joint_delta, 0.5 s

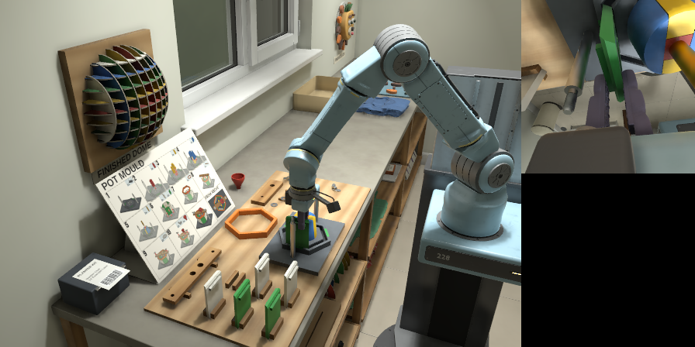R joints 47 37 -20 116 13 37 -1, 276 -402 118, 0 0 -100, -100 1 0, 14. Torso joints 534. Base. Camera 1232 -65 784, -80 -38 -45, -42 91 -2

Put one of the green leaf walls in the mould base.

R502506504501507491500510 B500500500
